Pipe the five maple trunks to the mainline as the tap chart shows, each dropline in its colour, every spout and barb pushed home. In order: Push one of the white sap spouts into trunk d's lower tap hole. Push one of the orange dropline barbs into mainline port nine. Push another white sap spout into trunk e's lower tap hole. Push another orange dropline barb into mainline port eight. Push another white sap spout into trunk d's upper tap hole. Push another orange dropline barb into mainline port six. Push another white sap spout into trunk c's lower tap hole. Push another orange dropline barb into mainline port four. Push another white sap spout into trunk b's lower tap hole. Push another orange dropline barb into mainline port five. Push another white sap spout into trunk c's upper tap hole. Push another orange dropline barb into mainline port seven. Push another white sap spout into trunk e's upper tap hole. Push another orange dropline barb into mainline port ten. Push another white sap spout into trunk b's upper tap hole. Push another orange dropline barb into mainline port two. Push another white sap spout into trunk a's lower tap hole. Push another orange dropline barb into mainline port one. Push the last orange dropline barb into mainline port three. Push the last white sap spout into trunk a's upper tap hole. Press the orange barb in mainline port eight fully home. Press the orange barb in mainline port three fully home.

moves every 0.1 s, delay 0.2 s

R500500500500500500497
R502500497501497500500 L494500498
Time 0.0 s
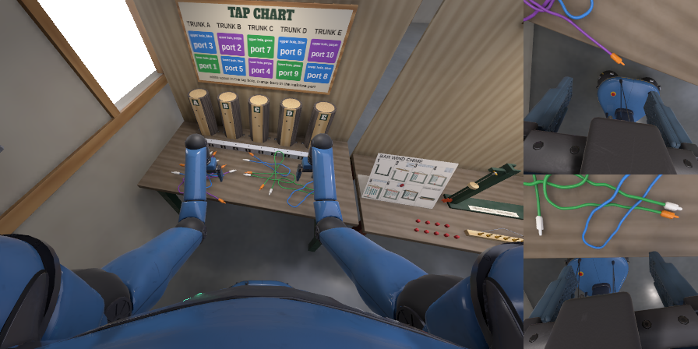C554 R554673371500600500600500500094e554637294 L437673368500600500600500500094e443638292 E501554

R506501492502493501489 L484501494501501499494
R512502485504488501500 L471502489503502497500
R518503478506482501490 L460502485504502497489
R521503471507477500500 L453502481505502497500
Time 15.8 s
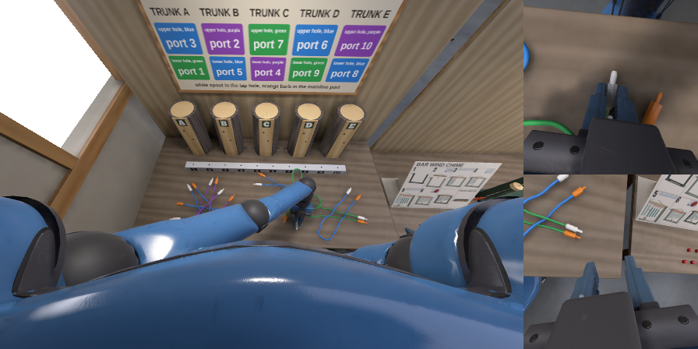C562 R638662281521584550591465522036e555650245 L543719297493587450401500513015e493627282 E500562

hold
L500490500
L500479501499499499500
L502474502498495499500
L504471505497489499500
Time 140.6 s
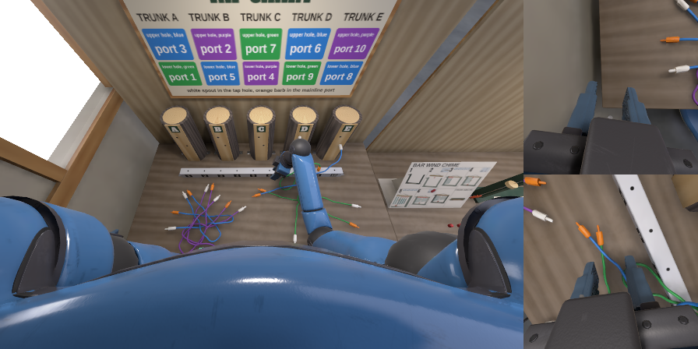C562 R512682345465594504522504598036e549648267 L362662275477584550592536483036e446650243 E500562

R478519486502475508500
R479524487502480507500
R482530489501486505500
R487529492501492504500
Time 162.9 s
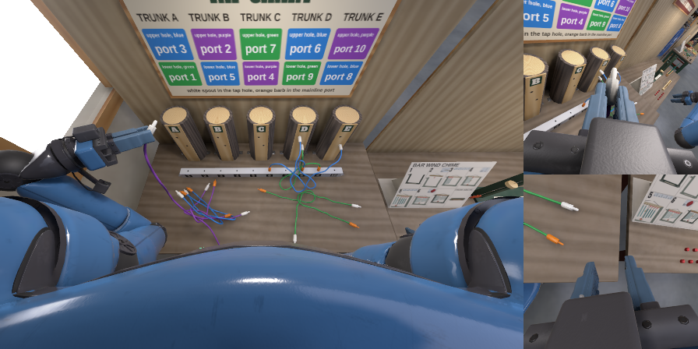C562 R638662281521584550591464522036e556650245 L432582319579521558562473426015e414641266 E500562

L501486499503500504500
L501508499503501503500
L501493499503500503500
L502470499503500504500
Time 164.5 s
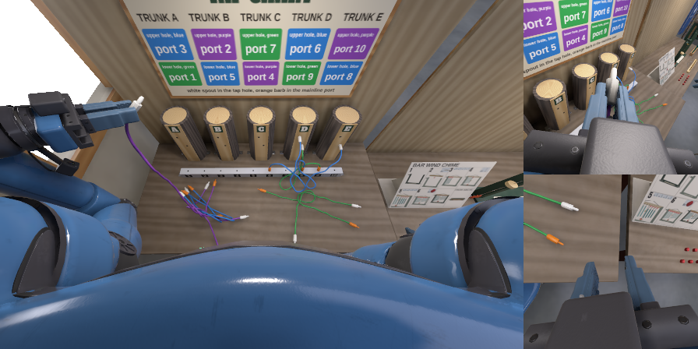C562 R638662281521584550591464522036e556650246 L434563318574530560563501422015e395625279 E500562

L501485499503500505500
L502508499503501504500
L502493499503501503500
L501470499503501504500
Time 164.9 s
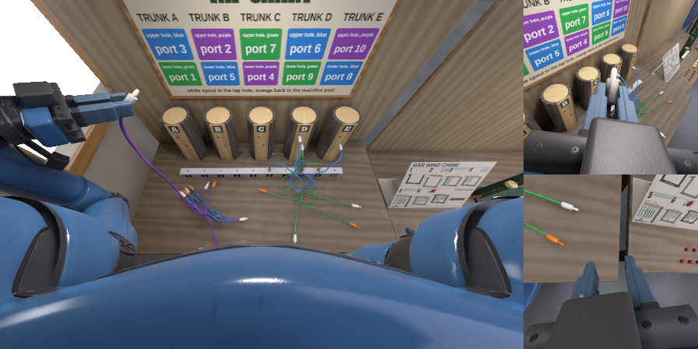C562 R638662281521584550591464522036e556650246 L435559318573531561562508422015e391620282 E500562

L501485499503501504500
L501508499503500504500
L501493499503500504500
L501470499502501504500
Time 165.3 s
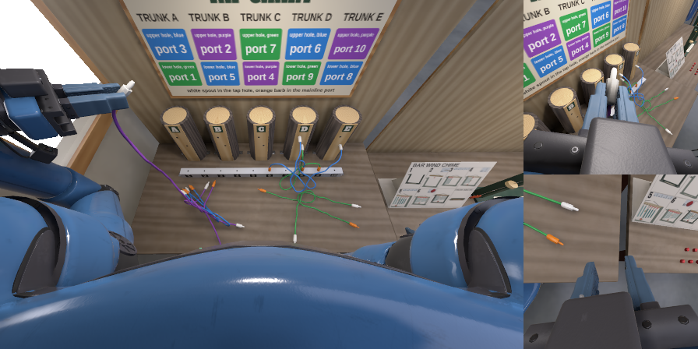C562 R638662281521584550591464522036e556650245 L435554317572533561560515422015e387614285 E500562

L502485499502501504500
L502508499503501504500
L501494499503501503500
L501471498502501504500
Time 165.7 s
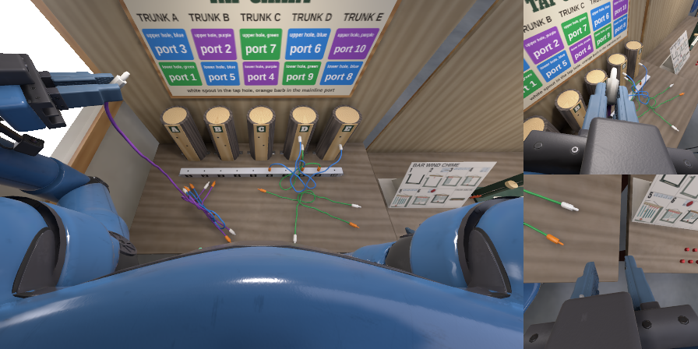C562 R638662281521584550591464522036e556650246 L436549317570535562558522422015e384607288 E500562

L501485498502501505500
L501507499503500504500
L501493499503500503500
L501471499503501504500
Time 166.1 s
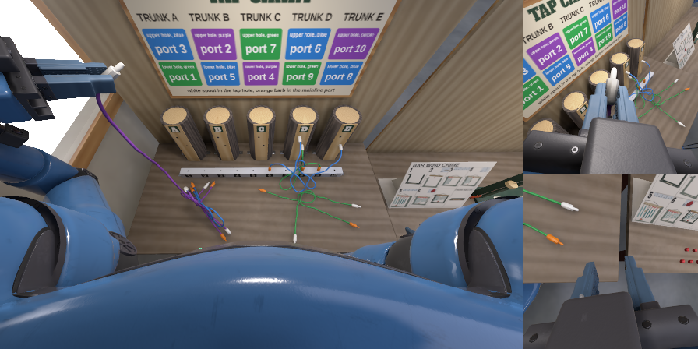C562 R638662281521584550591464522036e556650245 L436545316569537562555529422015e381600291 E500562

L502485499503501504500
L502507499503501504500
L501493499503501504500
L501469499502501504500
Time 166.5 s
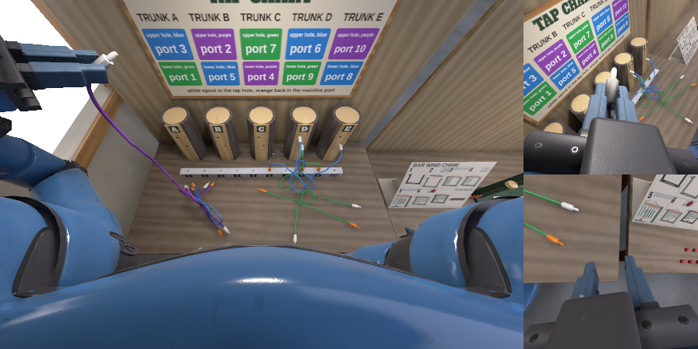C562 R638662281521584550591464522036e556650245 L437540316567538563553535423015e378594293 E500562

L502477499502501504500
L502496498503501504500
L501503499
hold
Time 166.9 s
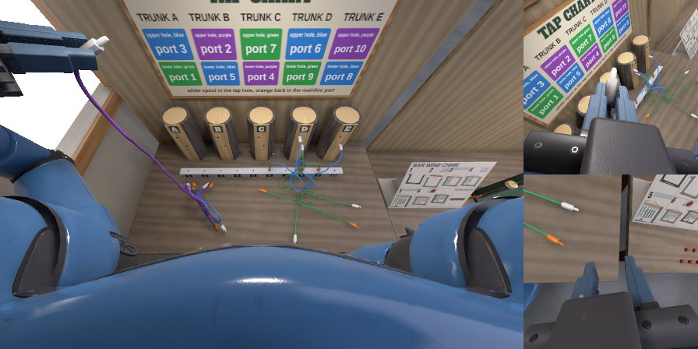C562 R638662281521584550591464522036e556650245 L438534316566540564549541423015e376585295 E500562

hold
hold
hold
hold
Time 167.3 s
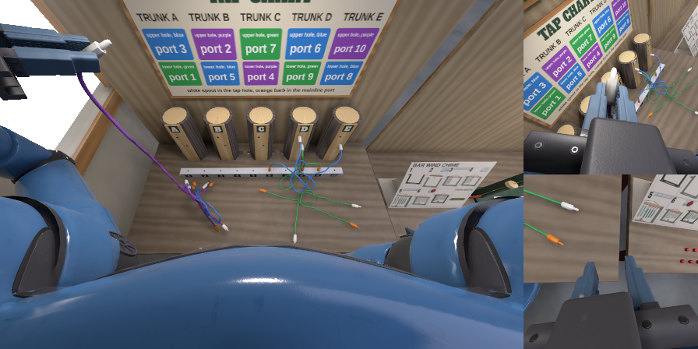C562 R638662281521584550591464522036e556650245 L438535316565540564548543424015e376586295 E500562

hold
hold
hold
hold
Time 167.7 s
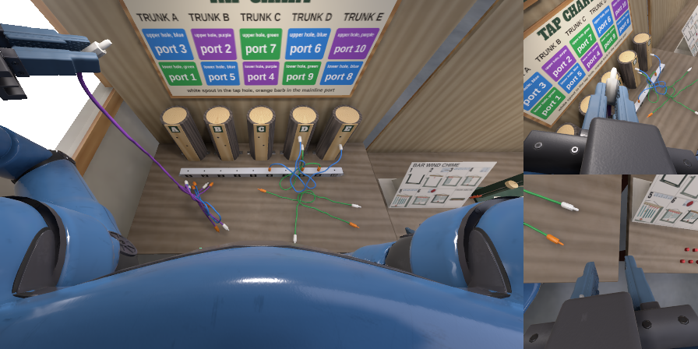C562 R638662281521584550591464522036e556650245 L438535316565540564548543424015e376586295 E500562

L500509499
L500521499
L500532500
L499538500
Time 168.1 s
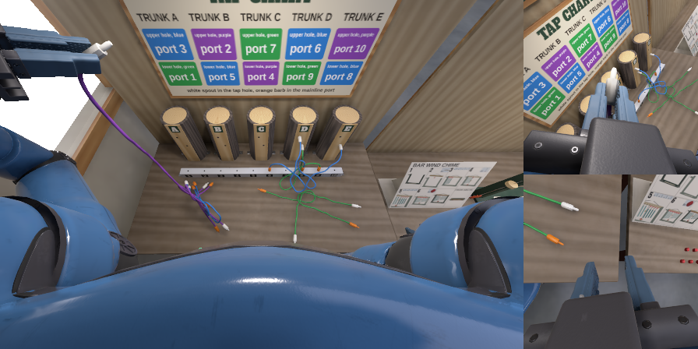C562 R638662281521584550591464522036e556650245 L438536316565540564548543424015e377588294 E500562

L499527500
L499510500
L500501500
hold
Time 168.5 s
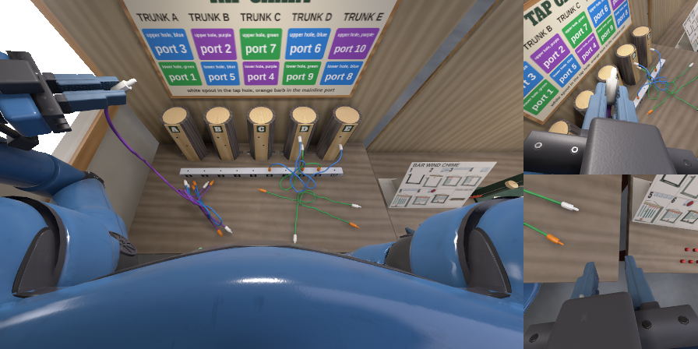C562 R638662281521584550591464522036e556650245 L437550316566540564549543424015e382604290 E500562

hold
hold
hold
hold
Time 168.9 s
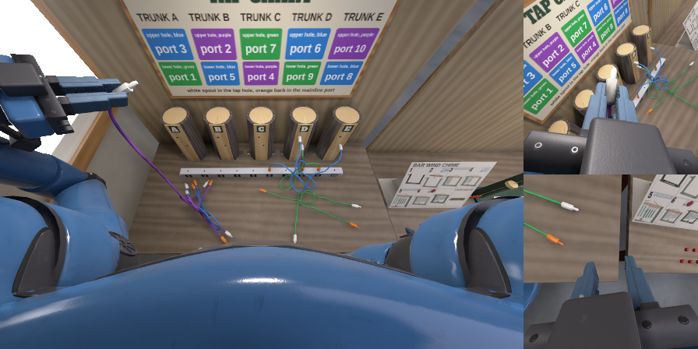C562 R638662281521584550591464522036e556650245 L437550316565540564548543424015e382604290 E500562

hold
hold
hold
hold
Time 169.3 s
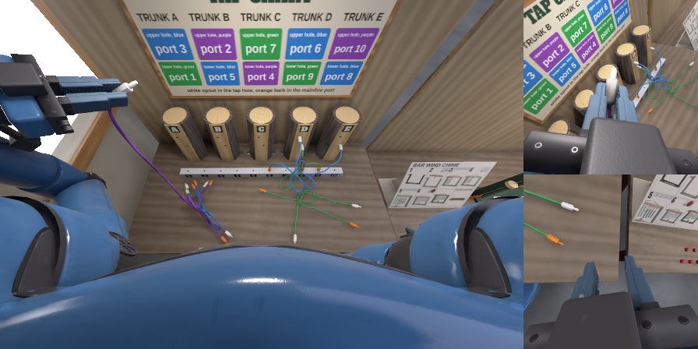C562 R638662281521584550591464522036e556650245 L437550316565540564548543424015e383604290 E500562

L494509506
L487519512
L485524515
L484525515
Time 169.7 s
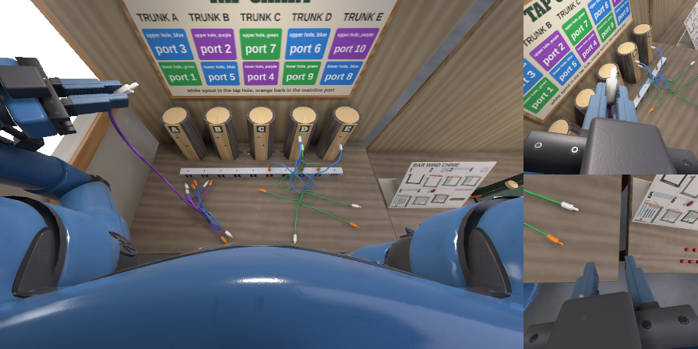C562 R638662281521584550591464522036e556650246 L435553318565540564548543424015e384606290 E500562

L485534514
L486535513
L492500508
L498465502
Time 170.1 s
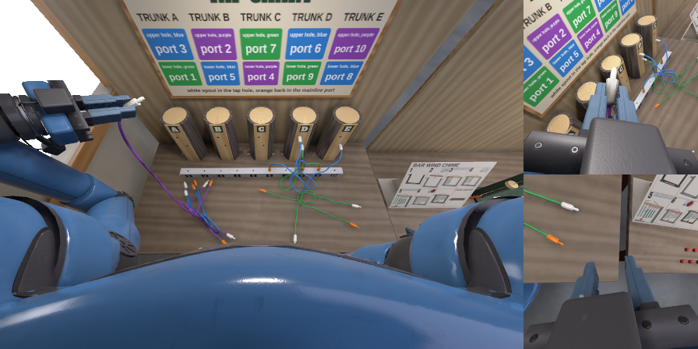C562 R638662281521584550591464522036e556650245 L429565323566540564548543424015e393621284 E500562

L500483500
L500512500
L500493500
L500464499
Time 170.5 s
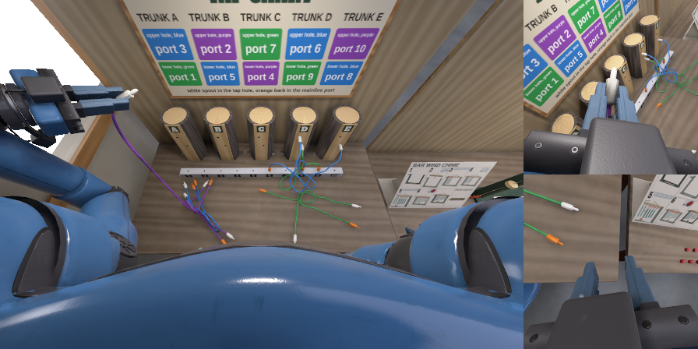C562 R638662281521584550591464522036e556650245 L427563326565540564548543424015e391617286 E500562

L500483499
L501512500
L501494500
L500465500
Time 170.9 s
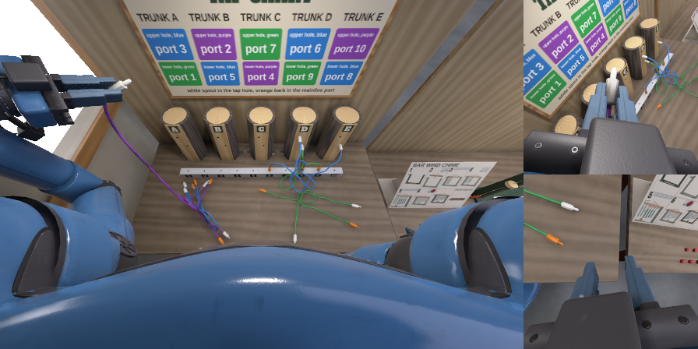C562 R638662281521584550591464522036e556650246 L427557326565540564548543424015e388612289 E500562

L500483499
L500512499
L500494500
L500464500
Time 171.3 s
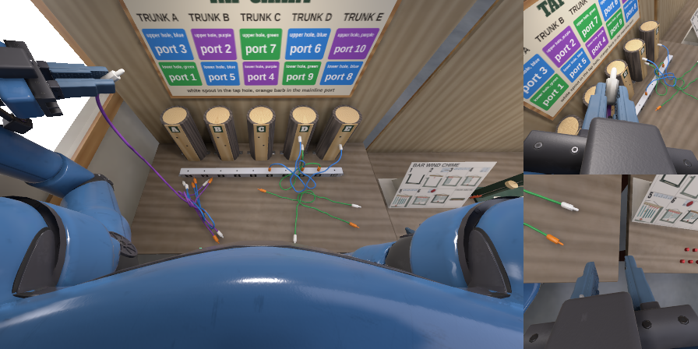C562 R638662281521584550591464522036e556650245 L427552326565540564548543424015e385607291 E500562

L500483500
L501512500
L501494500
L500464499
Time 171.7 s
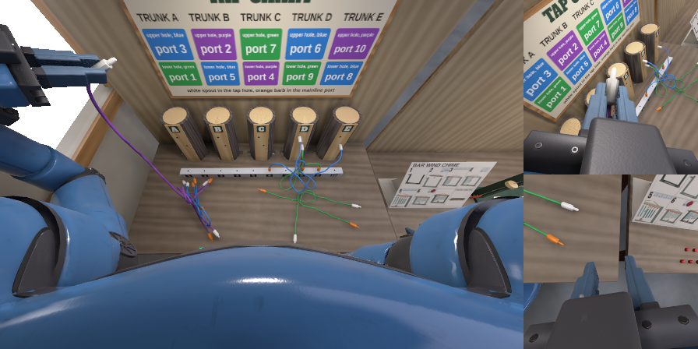C562 R638662281521584550591464522036e556650246 L427547326565540564548543424015e383602293 E500562

L500483499
L500512500
L500494500
L500463500
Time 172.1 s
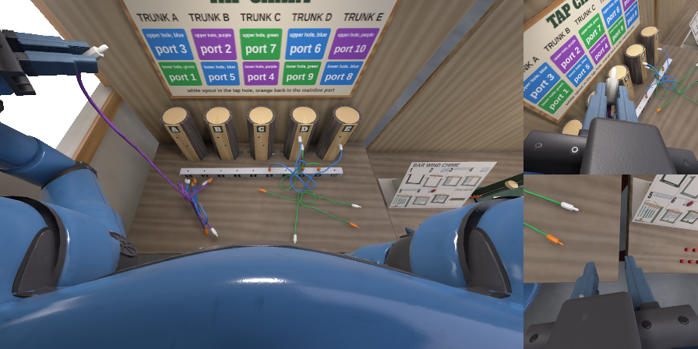C562 R638662281521584550591464522036e556650246 L427542326565540564548543424015e381596294 E500562

hold
L501497499
L500506499
hold
